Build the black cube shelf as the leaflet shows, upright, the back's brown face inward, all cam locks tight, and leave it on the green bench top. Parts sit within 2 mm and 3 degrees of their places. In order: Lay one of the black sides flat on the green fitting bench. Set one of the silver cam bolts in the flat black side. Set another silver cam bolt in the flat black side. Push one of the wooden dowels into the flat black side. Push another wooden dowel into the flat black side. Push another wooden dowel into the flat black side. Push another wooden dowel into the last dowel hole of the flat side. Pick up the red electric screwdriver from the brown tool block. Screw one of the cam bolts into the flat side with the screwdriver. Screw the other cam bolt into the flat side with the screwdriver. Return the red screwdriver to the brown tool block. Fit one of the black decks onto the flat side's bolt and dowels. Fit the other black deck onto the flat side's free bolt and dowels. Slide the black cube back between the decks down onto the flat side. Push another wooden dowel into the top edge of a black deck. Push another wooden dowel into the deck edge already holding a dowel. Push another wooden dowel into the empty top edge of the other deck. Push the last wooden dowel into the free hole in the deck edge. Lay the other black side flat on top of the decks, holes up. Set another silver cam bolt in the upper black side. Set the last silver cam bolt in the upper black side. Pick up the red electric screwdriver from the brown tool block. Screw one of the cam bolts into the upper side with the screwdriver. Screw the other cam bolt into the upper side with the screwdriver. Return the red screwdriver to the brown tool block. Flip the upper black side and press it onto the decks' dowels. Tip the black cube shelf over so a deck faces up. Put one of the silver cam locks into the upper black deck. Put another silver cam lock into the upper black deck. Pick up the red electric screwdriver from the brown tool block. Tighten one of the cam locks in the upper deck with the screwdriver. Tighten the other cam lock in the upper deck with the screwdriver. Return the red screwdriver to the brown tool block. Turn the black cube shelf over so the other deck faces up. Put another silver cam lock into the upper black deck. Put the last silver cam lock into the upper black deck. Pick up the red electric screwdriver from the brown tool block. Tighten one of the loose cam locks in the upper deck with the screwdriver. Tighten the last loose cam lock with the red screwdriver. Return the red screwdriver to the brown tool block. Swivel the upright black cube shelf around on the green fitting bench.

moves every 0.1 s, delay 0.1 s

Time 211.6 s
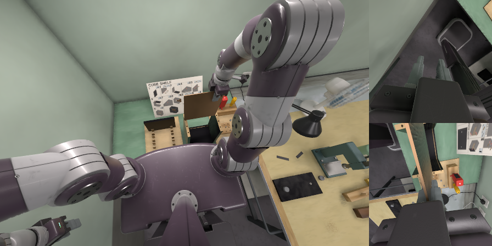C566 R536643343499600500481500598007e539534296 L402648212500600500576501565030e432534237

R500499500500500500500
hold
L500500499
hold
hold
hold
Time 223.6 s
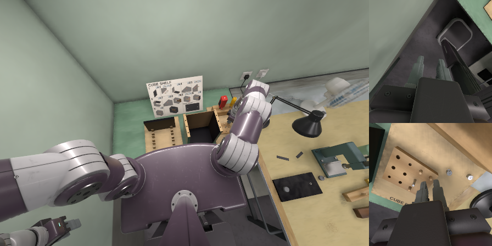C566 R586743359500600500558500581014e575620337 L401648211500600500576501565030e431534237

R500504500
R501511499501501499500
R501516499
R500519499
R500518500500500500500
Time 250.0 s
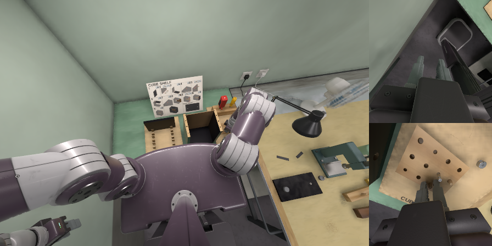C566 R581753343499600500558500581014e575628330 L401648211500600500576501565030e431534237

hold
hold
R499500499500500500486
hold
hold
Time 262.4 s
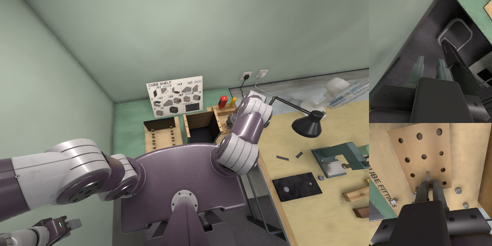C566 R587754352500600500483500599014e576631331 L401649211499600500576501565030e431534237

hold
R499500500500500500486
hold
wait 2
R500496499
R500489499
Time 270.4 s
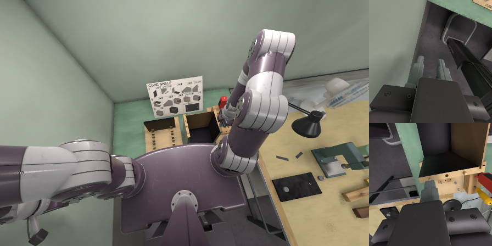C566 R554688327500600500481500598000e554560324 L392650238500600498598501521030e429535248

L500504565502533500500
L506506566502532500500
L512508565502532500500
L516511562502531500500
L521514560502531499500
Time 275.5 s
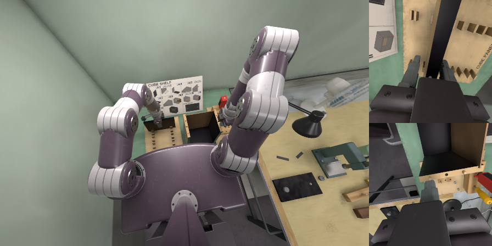C566 R554686327500600500481500598000e554559322 L454735349500600500518500402044e452612324

L500503499
hold
hold
hold
L499499499500500499460
L499499499500500499460
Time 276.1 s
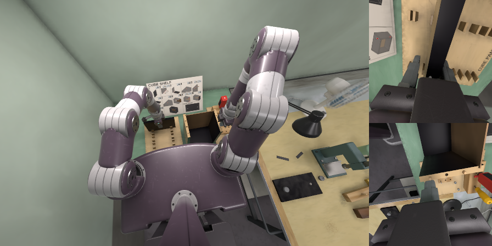C566 R554686327500600500481500598000e554559323 L454736350500600500518500402044e452613324

L500499499500500500461
hold
hold
hold
L499497499
L499491499
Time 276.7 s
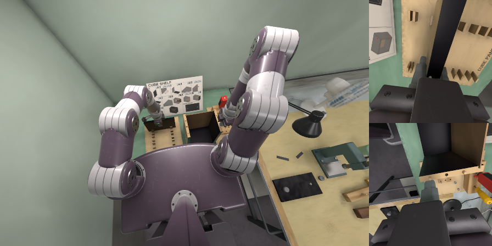C566 R554686327500600500481500598000e554559323 L454735349500600500518500402021e452613324

L499481499
L500468499
L500460499
L500458499
L499464499
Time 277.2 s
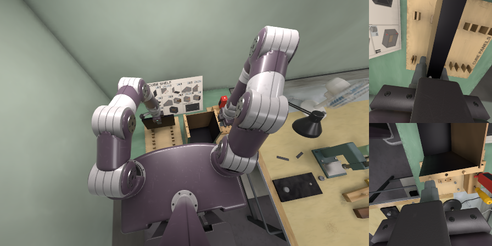C566 R554686327500600500481500598000e554559323 L454720349500600501518500402021e452598323

L499475499
L499486499
hold
L500497500
L500498499
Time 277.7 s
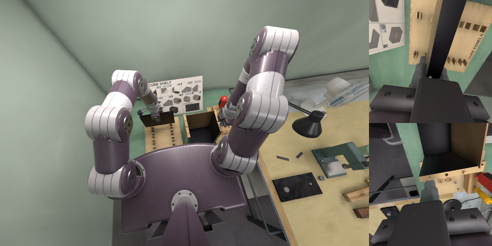C566 R554686327500600500481500598000e554559322 L454713349500600500518500402021e452592322

hold
L501496500503501500500
L502493504507502500500
L505487509514505499500
Re500500502 L509480515522508499500e503485484
L511475518527509499500
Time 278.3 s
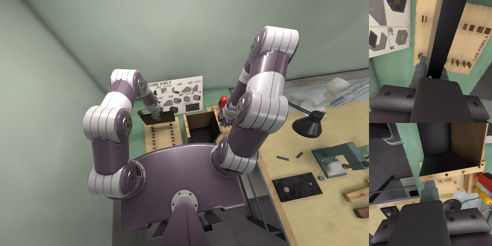C566 R554686327500600500481500598000e554559323 L455710353501599515513515402021e453587318

L512473519529509500500
L512472520530509500500
L512472520530508500500
L512471520530504499500
L511470520530499498500
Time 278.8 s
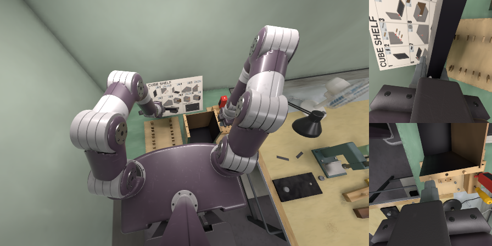C566 R554686327500600500481500598000e554559323 L461696364507577564499564423021e456585312

L510470519530494498500
L509470518530490499500
L508470516529487501500
L507470515527485503500
L506472514524483504500
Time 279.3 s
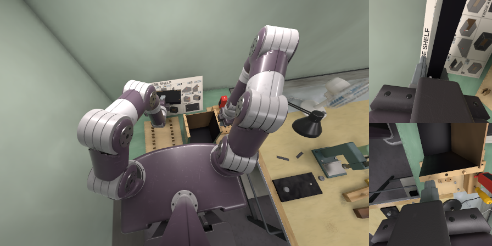C566 R554686327500600500481500598000e554559323 L466681374493534594507594467021e468595309

L504473512522480506500
L503478508518481507500
L502484504513486505500
L501490502507492503500
hold
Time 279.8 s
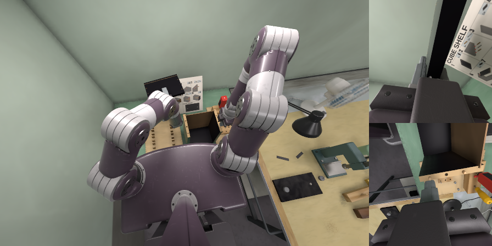C566 R554686327500600500481500598000e553559323 L468670379463501593502600499021e479604308

L499498499501499500500
hold
L500498499501500500500
L500498499 B497499498
B488497494
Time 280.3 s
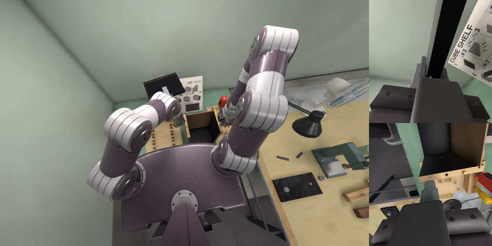C566 R554686327500600500481500598000e554559323 L468670380461500592501600500021e481605307

B475494488
B463491481
B452488475
B444486471
L501498497 B439485469
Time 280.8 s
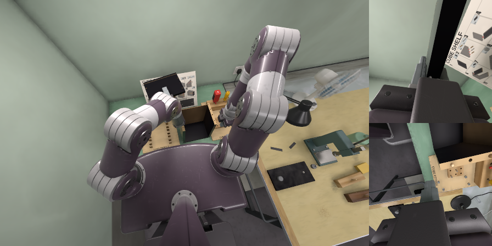C567 R555686325500600500481500598000e557559317 L468670378461500592501600500021e483604303

B438485469
B439486469
B444487471
B452488475
B462490481
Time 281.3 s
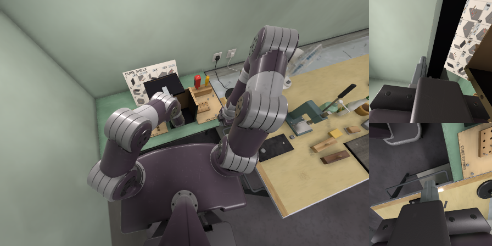C566 R554686327500600500481500598000e554559322 L467670380461500592501600500021e481605307

B474494487
B488497493
hold
hold
hold
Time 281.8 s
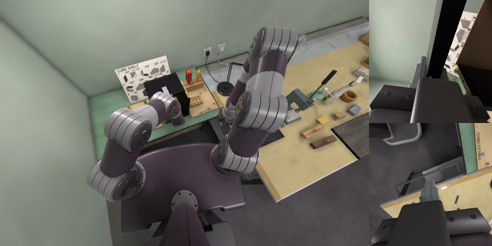C566 R554686327500600500481500598000e553559324 L467670380461500592501600500021e479605309

hold
hold
hold
hold
hold
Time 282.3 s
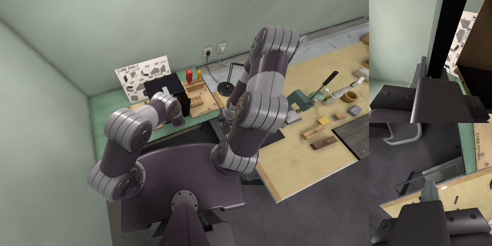C566 R554686327500600500481500598000e553559324 L468670380461500592501600500021e480605308

L498505500
R499499499 L499511498
L500520495
L500525495500500501500
L500523495
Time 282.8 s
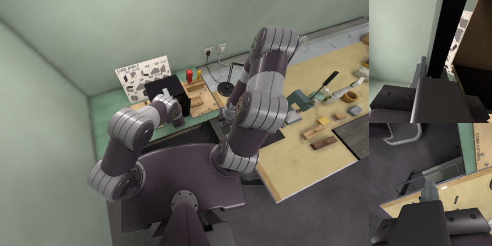C566 R554686327500600500481500598000e554559323 L468677379461500592501600501021e481613308

L500515497
L499507498
hold
hold
L500498498
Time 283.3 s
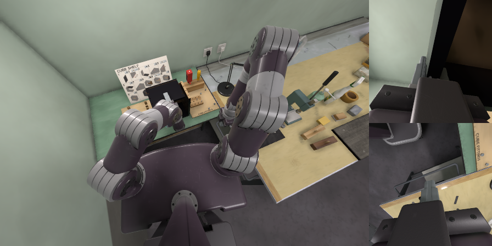C566 R554686327500600500481500598000e554559323 L468683379461500592500600500021e481617308

hold
hold
L499497499
hold
L499497498
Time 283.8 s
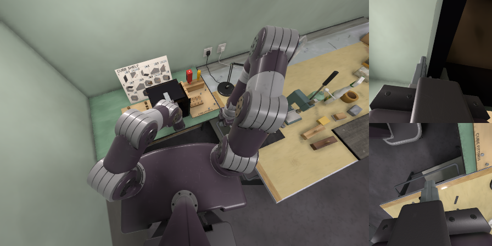C566 R554686327500600500481500598000e554559323 L468683379461500592500600500021e481617308

hold
hold
hold
L505501503
L510504508
L516507512
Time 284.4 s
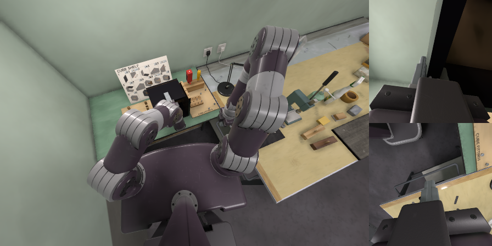C566 R554686327500600500481500598000e554559323 L470684381461500592500600500021e482619308

L519509514
L518511513
L514513509
L508511504
L502507500
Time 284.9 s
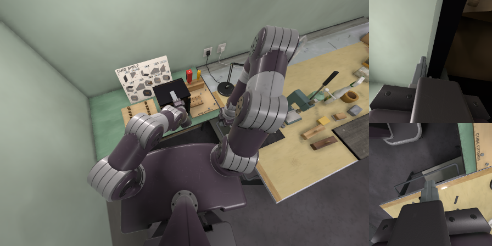C566 R554686327500600500481500598000e553559323 L478690387461500592500600500021e484629307

L499503499
hold
hold
hold
L499499499
L499500499
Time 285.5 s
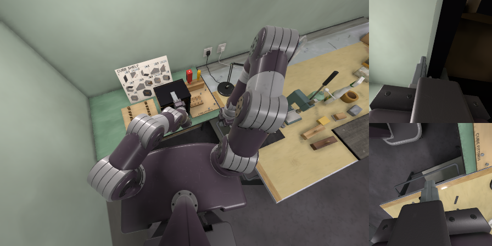C566 R554686327500600500481500598000e553559323 L478692387461500592500600500021e484630307

L499502498
hold
L499503498500501499500
hold
hold
R499494499500500500526 L499500498
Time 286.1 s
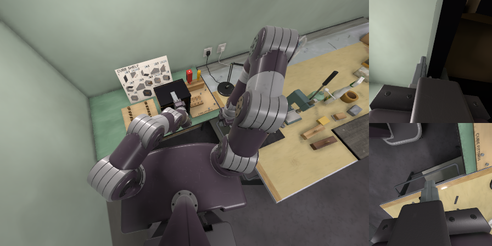C566 R554686327500600500481500598000e553559324 L478692387461499592500600501021e484631308

R499487499 L499499498499501499522
R499477499
R499472498e494477475
R499480498
Re499495495 Le503499505
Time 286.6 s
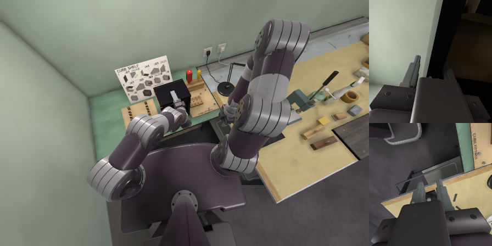C566 R554676327500600500481500598026e551549314 L478691387462501592501600500043e484629308

R499498499 L500498499
R500495500 L502500494
R500490499 L505499486
R499491497 L509498473
L513498463
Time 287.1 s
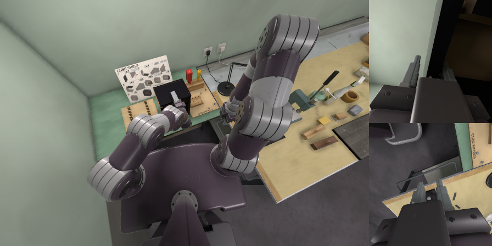C566 R554673326500600500481500598026e551547312 L480691383462501593501600499043e488627306

L516497459
L516494460
L512477470e520475487
R499499500e499499500 L506458482
Re499501496 L502449492
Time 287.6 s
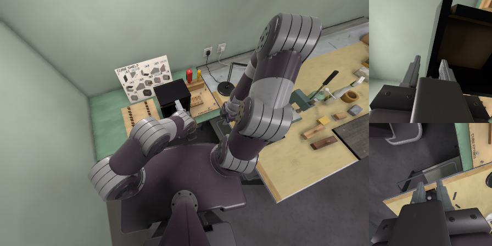C566 R554674327500600500481500598026e551548314 L487685365462501593501600499043e497616299

L499453497
L498462499
L498476499
L499488500
L500495500
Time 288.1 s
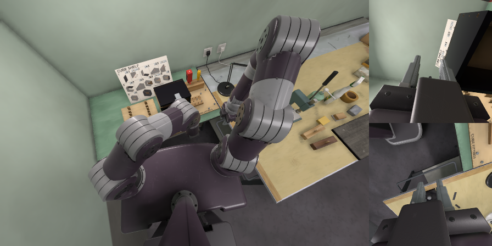C566 R554674327500600500481500598026e551548313 L488666364462501593501600499043e497600298

hold
hold
hold
hold
R498498498
hold
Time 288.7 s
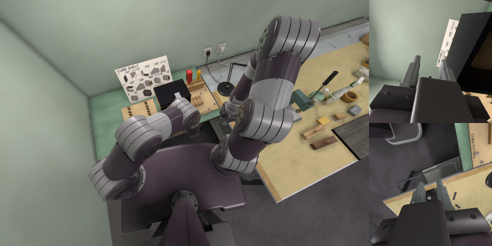C566 R554674327500600500481500598026e551548312 L488666364462500592501600500043e497600298

R499498499
R499498499 L498500498
hold
hold
B501500503
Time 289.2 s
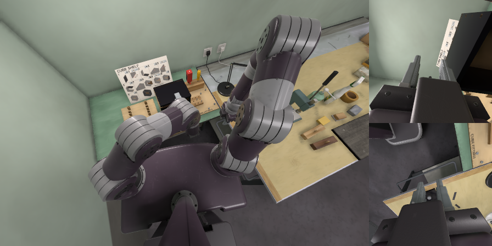C566 R554673327500600500481500598026e551548312 L487666364462500592501600500043e497600298

B505499512
B511499525
B517499539
B523499551
B528499562
